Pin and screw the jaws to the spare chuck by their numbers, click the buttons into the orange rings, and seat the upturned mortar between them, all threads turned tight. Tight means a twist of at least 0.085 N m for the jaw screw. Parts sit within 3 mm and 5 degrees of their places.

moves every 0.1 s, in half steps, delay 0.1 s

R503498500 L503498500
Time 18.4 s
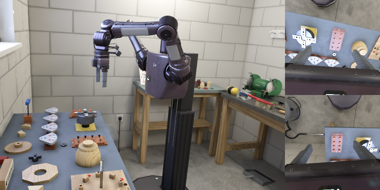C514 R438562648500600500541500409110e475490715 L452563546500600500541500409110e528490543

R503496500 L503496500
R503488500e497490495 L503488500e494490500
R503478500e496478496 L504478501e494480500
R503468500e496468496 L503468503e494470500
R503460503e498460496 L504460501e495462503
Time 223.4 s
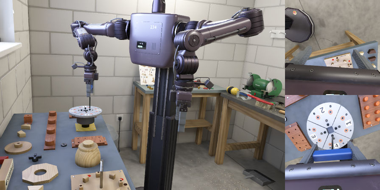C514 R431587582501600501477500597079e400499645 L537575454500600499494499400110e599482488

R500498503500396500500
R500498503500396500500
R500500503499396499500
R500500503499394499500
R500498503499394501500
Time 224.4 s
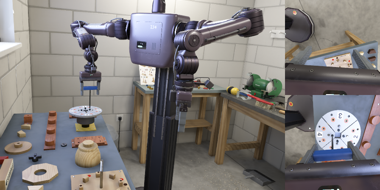C514 R431587582499600500416500446079e400499645 L538575454500600500494500400110e599481488

R500502503500418500500
R501502501500442500500
R501504501500468500500
R501506501
R500506503
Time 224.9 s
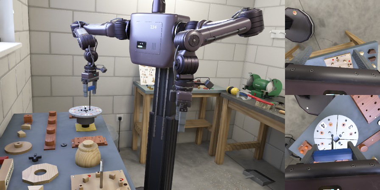C514 R431588582499600500468500405079e400499645 L538575454500600499494500400110e599481488

R500506503500500500500
hold
hold
R500500503500522500500
R500500503500550500500
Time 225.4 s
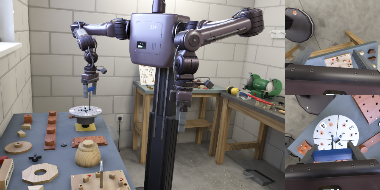C514 R431589582499600500468500405079e400500645 L538575454500600499494499400110e599481488

R500500503500576500500
R500500503500596500500e498496493
R500500503500606500500
R501500501500608500500
R501500501501606501500
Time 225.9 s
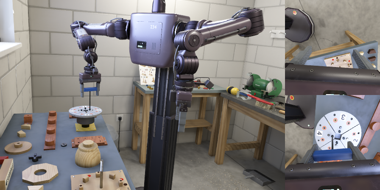C514 R431589582500600500412500452079e400499645 L538575454500600500494500400110e599481488

R501500501500606500500
R500500503499608501500
R503500503499608501500
R501500501500608500500
R500500503500608500500e498496496
